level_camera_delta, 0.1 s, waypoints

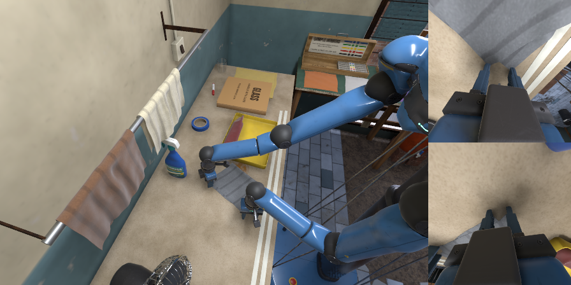R -35 992 610, 0 100 0, -36 0 93, 30. L 150 992 430, 0 100 0, 99 0 -12, 42. Base. Camera 1845, -1 75 66, 100 1 0

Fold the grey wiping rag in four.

R500504500500499500496 L500503500500499500494 B500500500
